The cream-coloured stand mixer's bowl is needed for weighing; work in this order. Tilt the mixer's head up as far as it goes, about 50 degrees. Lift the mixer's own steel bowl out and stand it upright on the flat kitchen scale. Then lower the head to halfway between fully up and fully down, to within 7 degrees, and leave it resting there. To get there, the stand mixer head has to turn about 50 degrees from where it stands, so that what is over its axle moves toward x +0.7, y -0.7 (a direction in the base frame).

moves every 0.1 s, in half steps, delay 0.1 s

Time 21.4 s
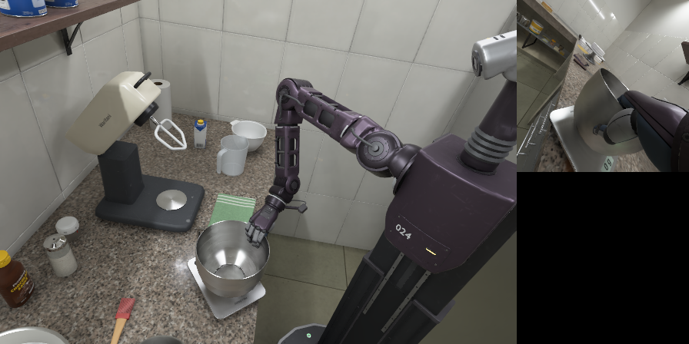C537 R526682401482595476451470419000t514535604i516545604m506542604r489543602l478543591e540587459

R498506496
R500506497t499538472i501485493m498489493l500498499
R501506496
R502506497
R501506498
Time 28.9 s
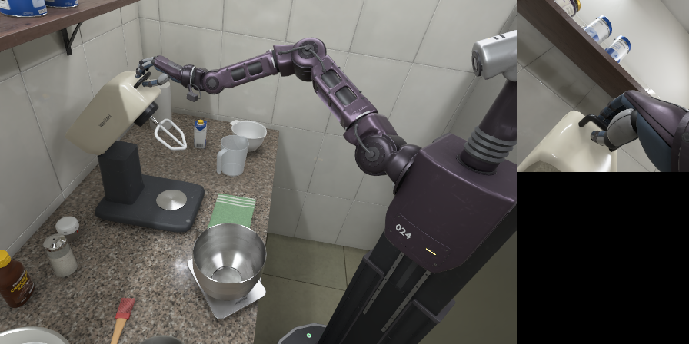C537 R433590461419558508443418506012t513528605i517552605m503552606r489550603l477554592e544561455

Rt500506500i500495500m500494500r500494499l500496500
Rt500506500i500495500m500494500r500498499l500496500
Ri500495500m500494500l500496500
R503500495t500503499i500495500m500498500r501498499l500495500
R509502494t502520491i499491496m500496497r501497499l500499500
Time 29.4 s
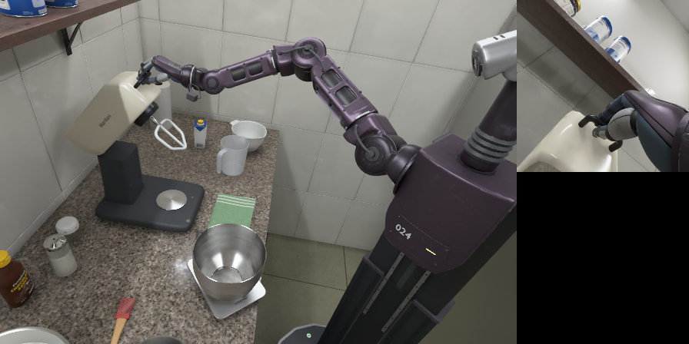C537 R433590461419558508443418506000t512533606i518546606m503543606r489547602l477549592e544561455

R518510495t505536479i499482490m501492494r501495498l501498499
R535520493500500503500t508544467i498476484m501489492r501493497l501496499
R553528491t507540470i499476486r501492496l501495498
R566538490499500504500t507538472m500490494l502493498
R570544491t507536473i498478487l502492498
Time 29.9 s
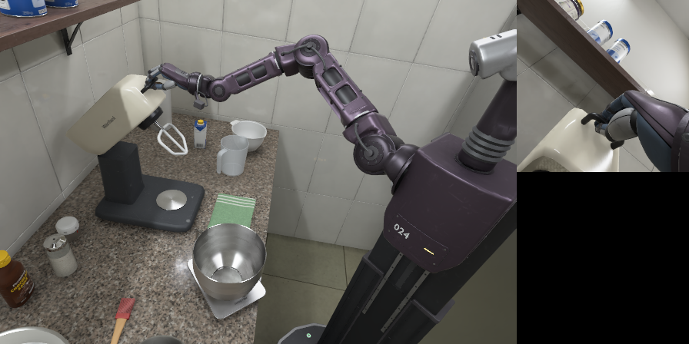C537 R439596460418557508444418505000t512539603i518544604m503541603r489545602l476551592e547559456

R569548490498500503500r501494498l502493498
R565550492498500503500
R559548493498500503500i498479488
R552544492498502503500
R539534493
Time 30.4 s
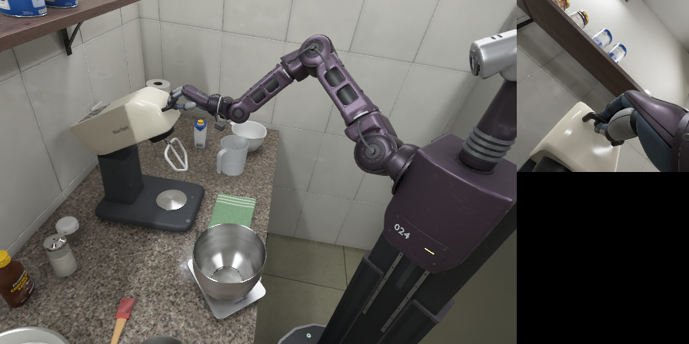C537 R453608459416554508446416504000t513539603i518544604m505541603r490544602l477551592e551559458

R529520494499500502500
R518506495l502493498
R512498496t507537473
hold
hold
hold
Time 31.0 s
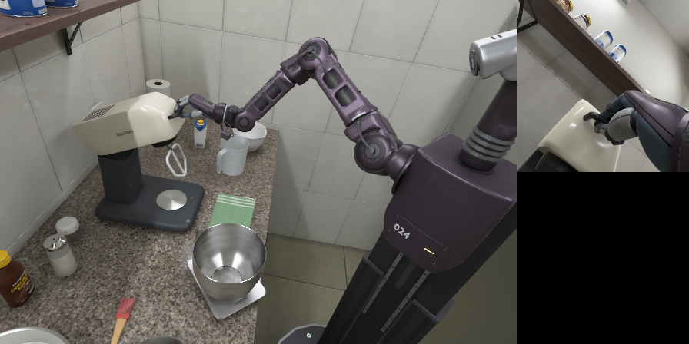C537 R456613458416553508447415504000t513539603i518544604m505541603r490544602l477551592e551560459

R505496496500500500500
hold
R507496497
Rr501495498
Rt504524487i499487494m499495498r500497499l501496499
Rt501504498i500498499m500499499r500499500l500499500
Rt500498500i501501500m500502500r500502500l500502500
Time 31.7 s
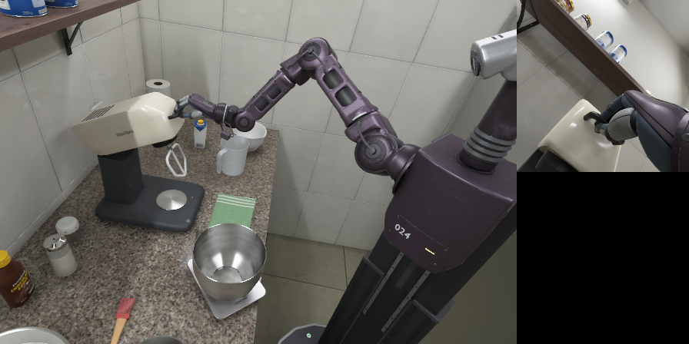C537 R456613458416553508447416503000t512539603i516545604m504540603r490544602l477551592e551561459

Rt500496500i502503500m501504500r500504500l500503500
Rt500491500i501508500m501509501r500507500l500506500
Rt499489500i500510500m500510501r500507500l500508500
Rt500490501i500508501m499509502r500509500l500503500
Ri500502501r500505500
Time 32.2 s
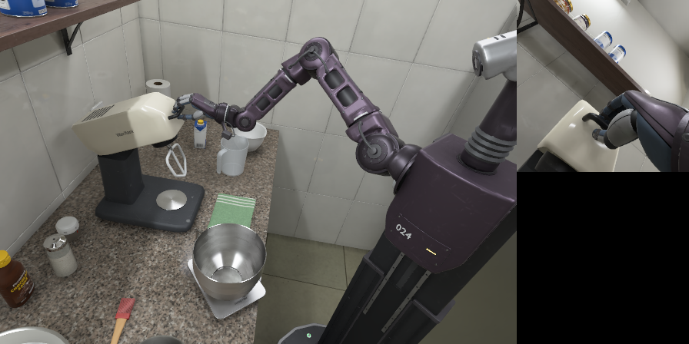C537 R457613458416553508447415504011t512528604i518554605m505550604r490551602l477558592e551560459

R501498498t500490501i500507501m499510501r500510500l500506500
R508494496499502502500t500479500i500518500m499517500r500517500l499517499
R519488494i500518500m499517500l500515500
R532480493m500513500r500513500
R543472494m500507500
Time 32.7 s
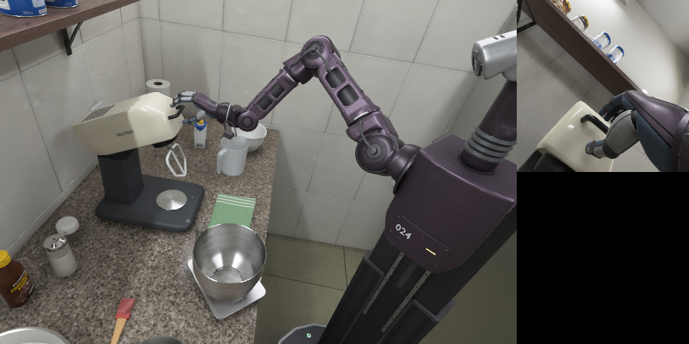C537 R459611458415553508447415505051t512507605i518572606m503569606r490570602l477574592e552559459

R560464491r500503500l500502499
R574460489
R581458486
R571464486
R550476488
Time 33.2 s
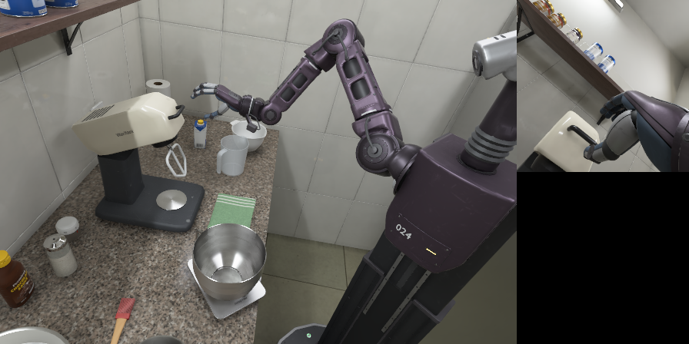C537 R476602456415553508448415505057t512504604i518574606m504574606r489575602l478573592e564548457

R527486492
R511494495
hold
hold
hold
